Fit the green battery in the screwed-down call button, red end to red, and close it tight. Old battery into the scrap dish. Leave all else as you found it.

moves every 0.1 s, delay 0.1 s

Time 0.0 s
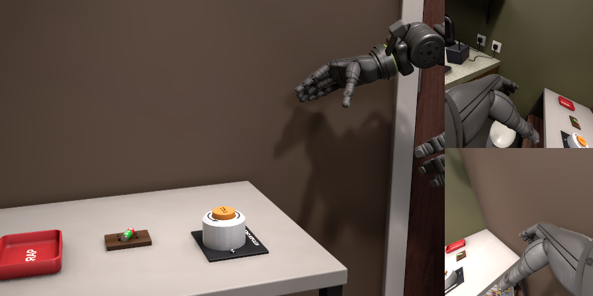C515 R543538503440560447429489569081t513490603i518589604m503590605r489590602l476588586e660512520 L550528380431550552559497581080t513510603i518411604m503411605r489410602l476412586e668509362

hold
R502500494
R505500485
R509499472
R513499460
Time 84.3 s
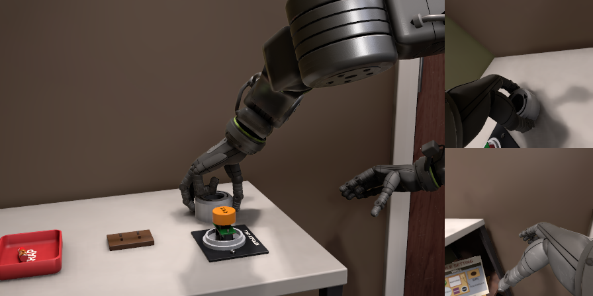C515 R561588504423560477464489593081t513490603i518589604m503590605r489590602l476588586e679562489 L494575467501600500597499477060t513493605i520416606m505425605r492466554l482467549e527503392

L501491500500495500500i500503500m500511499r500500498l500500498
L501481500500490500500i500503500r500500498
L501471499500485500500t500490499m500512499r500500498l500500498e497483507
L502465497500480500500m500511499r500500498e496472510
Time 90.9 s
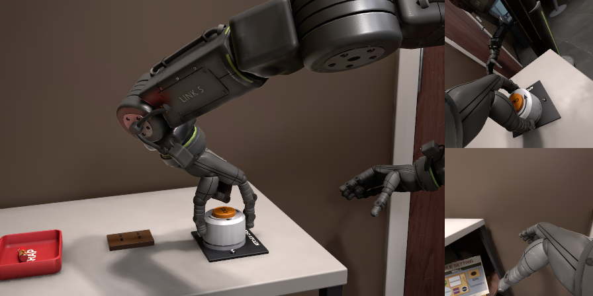C515 R561588504423560478464489593081t513490603i518589604m503590605r489590602l476588586e679562489 L498572440499600500411500454059t514495604i520422607m505425605r491464547l482465543e528498389

L502499501499496500500t500501500i500497500m500497500
L502499500499478500500t500508500i500495499m500495500r500501503l500501503e504495484
L501499500500457500500t499508500i500496499
L502499500500441500500t499505500r500501506l501502505
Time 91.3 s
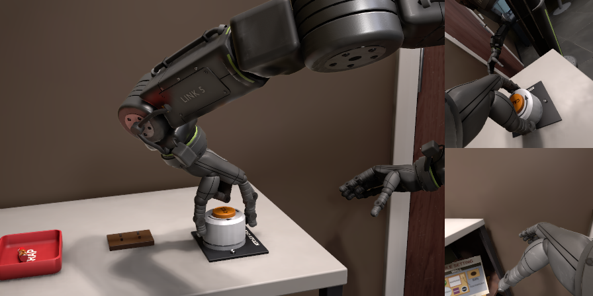C515 R561588504423560477464489593081t513490603i518589604m503590605r489590602l476588586e679562489 L498572440500600499419499442070t514501604i520417606m505420605r491465548l481466544e529497384

L501498500501434500500t499500500i500501500r500501504l500500503
L501498500501433500500i500502500r500500503l500500502
L501498501501435501500i500503500r500500502l500500501
L502498502501443501500e515486475
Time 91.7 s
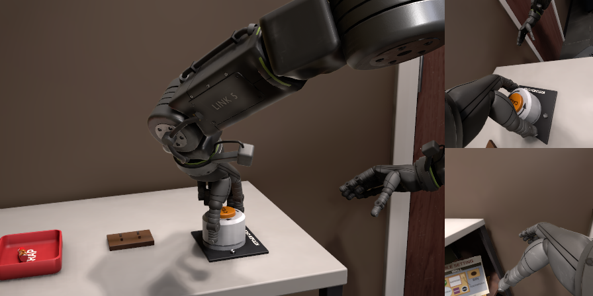C515 R561588504423560477464489593081t513490603i518589604m503590605r489590602l476588586e679562489 L498572439500600498483498401072t513503604i520417606m505419605r491465553l481466548e536494368

L502498502502453501500l501500501
L502498502502461500500r500500501
L503498502501464499500e503492496
L503499502501461499500l500500501e506513490
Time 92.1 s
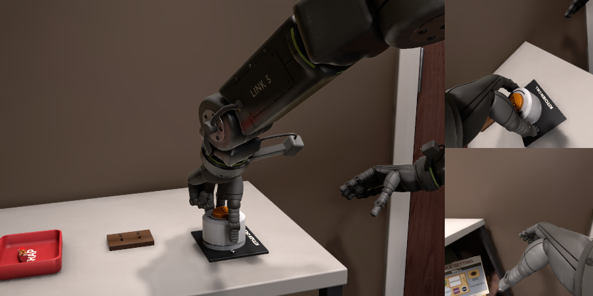C515 R561588504423560478464489593081t513490603i518589604m503590605r489590602l476588586e679562489 L498572440500600499540499408071t513503604i520419606m505419605r491466555l482467549e538488365

Re500501498 L501499501500455501500r500501501
L499498500500449502500
L498496501500442502500l500501500
L498498501500436502500
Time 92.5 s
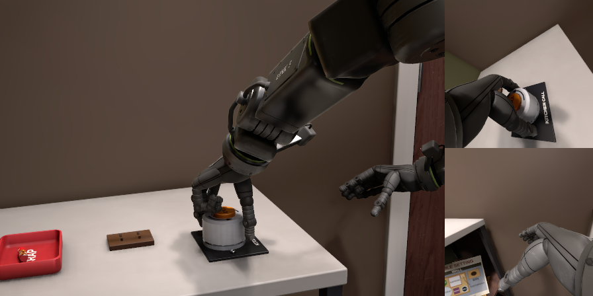C515 R561588504423560477464489593081t513490603i518589604m503590605r489590602l476588586e679563488 L498572440502600499577498436071t513503604i520419606m505419605r491466556l482467550e540494363

L499498502500432502500e478510537
L500499501500432501500e474499549
Re500499499 L502500502499433500500e471475566
L501499500498443501500e476460568
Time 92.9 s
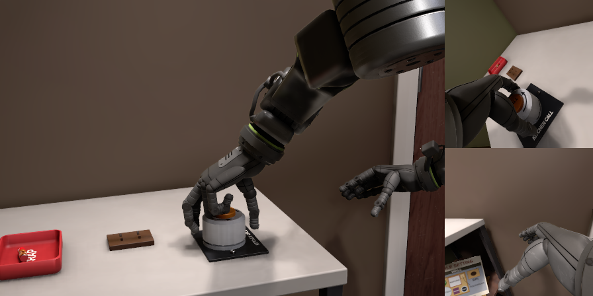C515 R561588504423560478464489593081t513490603i518589604m503590605r489590602l476588586e679562488 L498572440501600501600498510071t513503604i520419606m505419605r491467556l482467550e533497373

L500497499498463502500
hold
hold
L501499499499499499500
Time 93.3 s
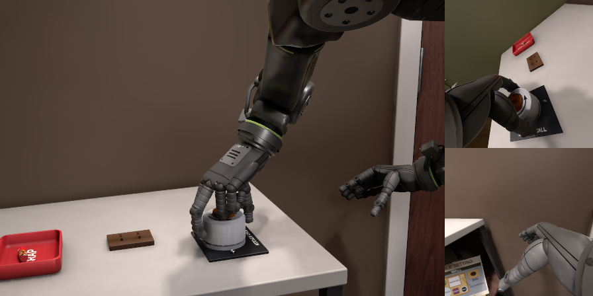C515 R561588504423560477464489593081t513490603i518589604m503590605r489590602l476588586e679563488 L498572440500600501581500558071t513503604i520419606m505419605r491467556l482468550e528488390

Le499498505
hold
hold
L501499500
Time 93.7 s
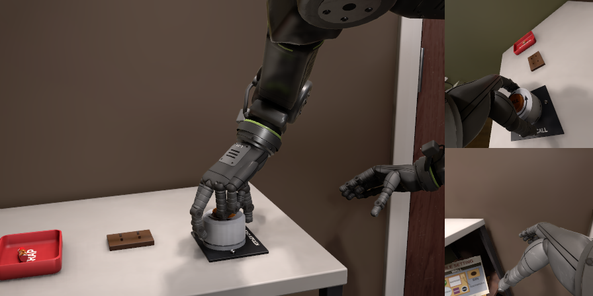C515 R561588504423560477464489593081t513490603i518589604m503590605r489590602l476588586e679562488 L498572440500600500581500558071t513503604i520419606m505419605r491467556l482468550e527487391

hold
hold
L500499500
hold
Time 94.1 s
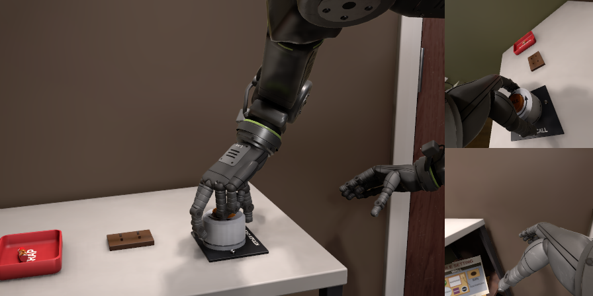C515 R561588504423560478464489593081t513490603i518589604m503590605r489590602l476588586e679562488 L498572440501600500581499558071t513503604i520419606m505419605r491467556l482468550e527487391

hold
hold
L501499500500502500500t500495500i500503500m500505500
L501499500500503500500t500494500i500504500
L501499500500503501500t500495500m500505500
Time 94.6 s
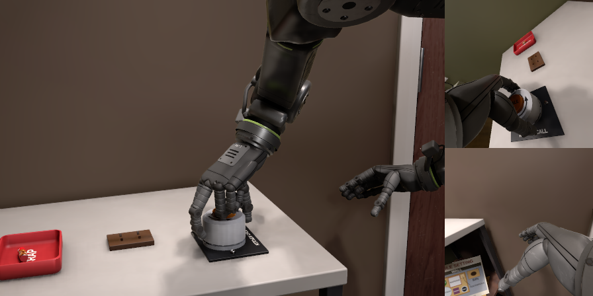C515 R561588504423560477464489593081t513490603i518589604m503590605r489590602l476588586e679562488 L497572440501600500581499558069t513501604i520420606m505420605r491467556l482468550e527487391

Lt500495500i500503500m500505500
Lt500495500i500503500m500505500
L502499500500504500500t500498500i500503500m500505500
L501499500500522500500t499500500i500503500m501500500
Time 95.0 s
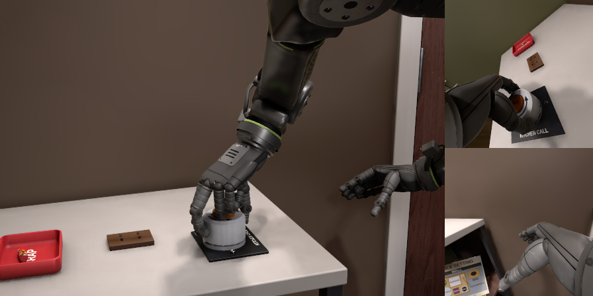C515 R561588504423560477464489593081t513490603i518589604m503590605r489590602l476588586e679562488 L497572440500600500583500556058t513496604i520425606m505426605r491467556l482468550e528487390

L502500500500543499500i500503500
L502500500500559499500i500503500e518510447
L503499500501565500500t500499500i500499500e525522438
L502499499501567501500t500493500i500502500m499503500r500500499e529526438
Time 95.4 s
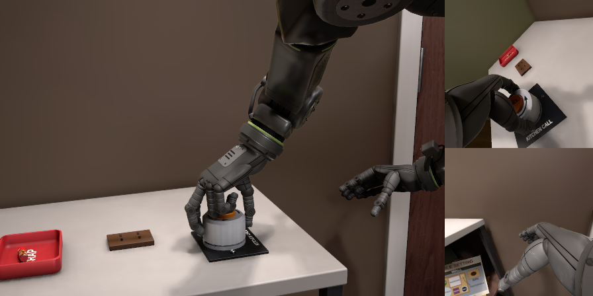C515 R561588504423560477464489593081t513490603i518589604m503590605r489590602l476588586e679562488 L497572440502600500600498508058t512496604i520426606m506425605r491467556l482468550e533489375

L502499498501567501500t501488500i500505500m499507499r500500498l501499498e528518452
L501499499501561501500t501484499i500508500m500509499r500500497
Re500500499 L501499500501553501500t500486499m500509499l501499498e509496487
L501499500501546500500r500500498l501500498
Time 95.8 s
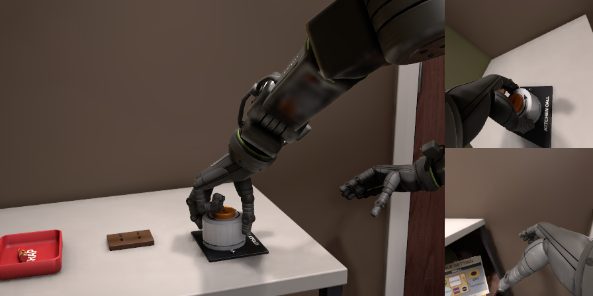C515 R561588504423560477464489593081t513490603i518589604m503590605r489590602l476588586e679562488 L498572440501600499576498435054t513493605i520426606m505425605r491467553l482467548e540493363

L500499500501542500500i499508500r500500498l500500498e498496503
L499499500501539501500r500500498l500500498
Re500500499 L500499500501539501500r500500498l500500498e500521500
L500499500501544500500
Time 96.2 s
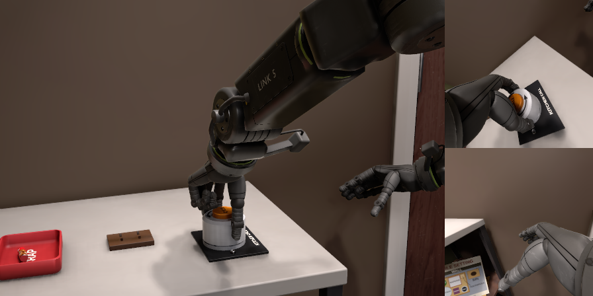C515 R561588504423560477464489593081t513490603i518589604m503590605r489590602l476588586e679562488 L498572440501600499540498408054t513493604i520426606m505426605r492467551l482466546e539492364

L500499500501553500500t498486499r500499498l500499498
L501499500501562500500
L501499500501567500500
L501499501501565499500r500499498l500499499e477509549
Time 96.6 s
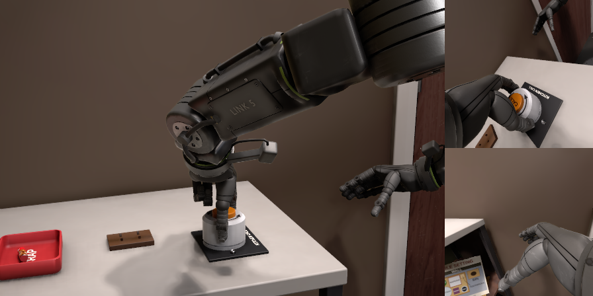C515 R561588504423560478464489593081t513490603i518589604m503590605r489590602l476588586e679562487 L498572440500600499480499402054t514493605i520426606m505426605r492466549l482466544e537500368

L501499501500557499500
L502499501500549499500e482494547
L502499501499538500500e485484542
L501498500499523500500
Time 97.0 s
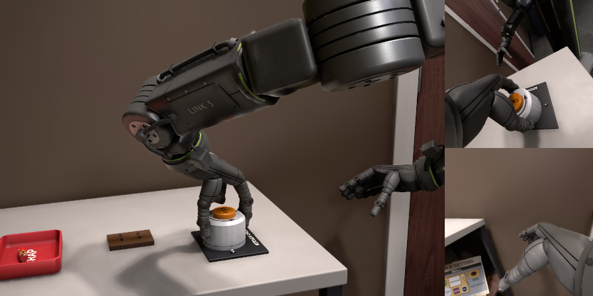C515 R561588504423560478464489593081t513490603i518589604m503590605r489590602l476588586e679562487 L498572440500600501421500439054t513493604i520427606m505426605r492465547l482465543e530502384

Lt498485499r500499500
L501499500499503500500
hold
hold
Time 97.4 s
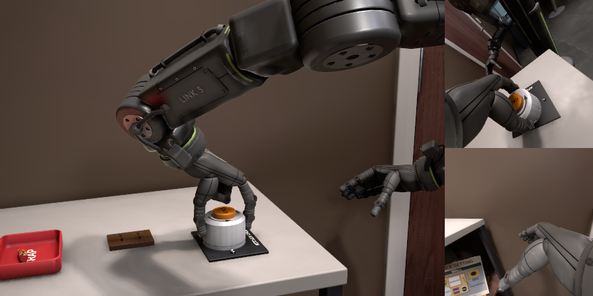C515 R561588504423560478464489593081t513490603i518589604m503590605r489590602l476588586e679562487 L498572440500600501410500456054t513494604i520427606m505426605r492464547l482465543e527498390

L501499501499499500500t499492500i500504500m500504500
L501499501499497500500t500499500i500501500m500501500
Lt500501500i500499500m500499500
L501499500500495500500t500502500i499498500m500499500
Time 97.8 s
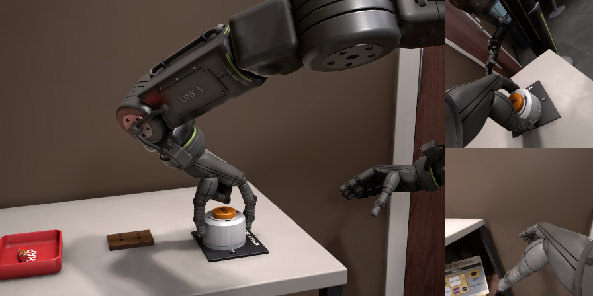C515 R561588504423560478464489593081t513490603i518589604m503590605r489590602l476588586e679562487 L497572440500600500411500455055t513494604i520426606m505426606r492464547l482465543e527498390

L501499500500478500500t500502500i499498500m500498500
L502499500500457500500t500503500i500498500m500498500e511496463
L502499500500441500500t500507500i500493500m500494500r500501502l500501501
L502498499500434500500i500495500m500495500r500501503l500502504
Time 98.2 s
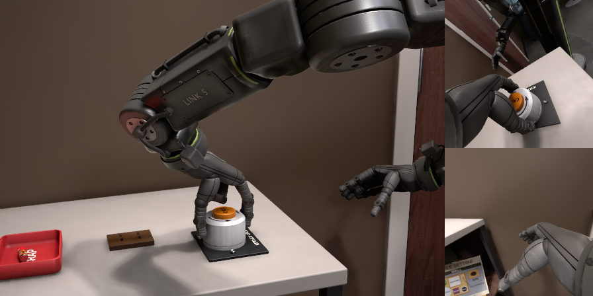C515 R561588504423560477464489593081t513490603i518589604m503590605r489590602l476588586e679563488 L497572440499600500430499429062t513498605i520423606m506423606r492464547l482465543e531497380

L502498500500433500500l500501503
L502498500500435500500t500501500r500501505l501502503
L502498502501444500500l501502503
L502498502502454501500r500501504e508482488
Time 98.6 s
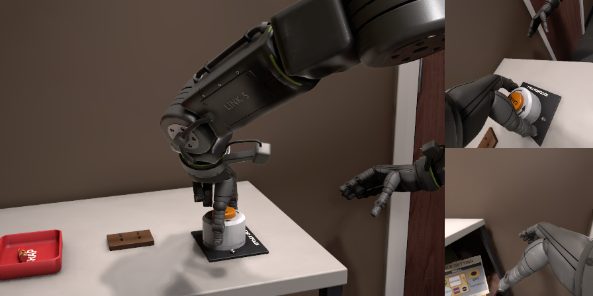C515 R561588504423560477464489593081t513490603i518589604m503590605r489590602l476588586e679563488 L497573439500600497502497400071t513503604i520419606m506419606r492466552l482467547e537492367

L502498502502463501500
L503499502501466500500l500499501e503491496
L504499502501463499500e506514489
Re500501500 L502499501500458500500e507524488
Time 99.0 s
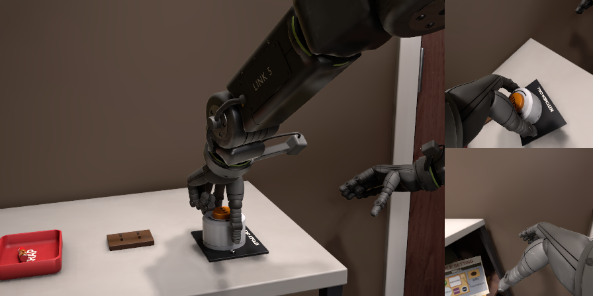C515 R561588504423560477464489593081t513490603i518589604m503590605r489590602l476588586e679562487 L498572440501600499547499412071t513503604i520419606m506419606r492467555l482468549e539489364

L499498500500452501500l500500501
L497497500500445502500l500500501
L498497501500438502500
L499498501500433502500e479508535
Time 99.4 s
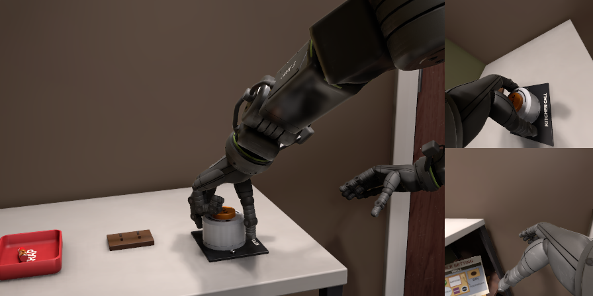C515 R561588504423560478464489593081t513490603i518589604m503590605r489590602l476588586e679562487 L498572440502600499589498454071t513503604i520419606m506419606r492467555l482467550e538496365

L500499502500432502500e474499546
Re500500500 L501500502499433501500e471483561
L501499501499438500500e474466571
L500497499498457501500e483466555
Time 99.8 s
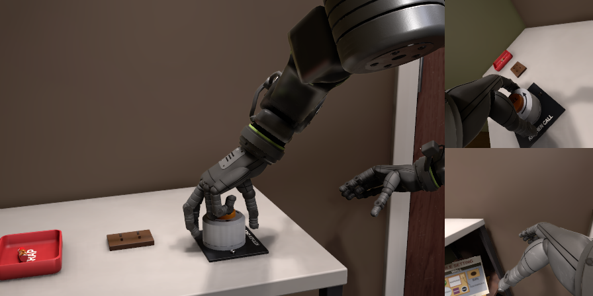C515 R561588504423560478464489593081t513490603i518589604m503590605r489590602l476588586e679562487 L498573440501600502597498524071t513503604i520419606m506419606r492467555l482467550e532496377

L499496498498477501500
hold
hold
hold
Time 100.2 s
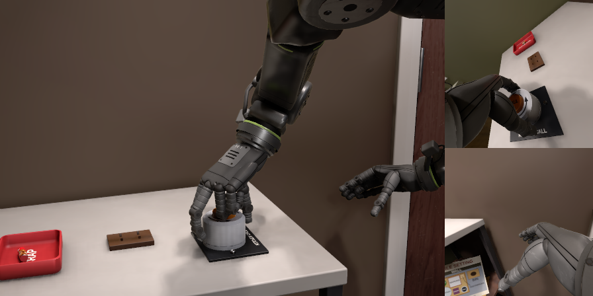C515 R561588504423560477464489593081t513490603i518589604m503590605r489590602l476588586e679562487 L497572440500600501581499559071t513503604i520419606m506419606r492467555l482467550e527487391

L501499500499502500500t500497500i500502500m500502500
L501499501499504500500t500495500i500504500m500504500
Lt500495500m500505500
L501499500500502500500t500495500i500504500m500505500
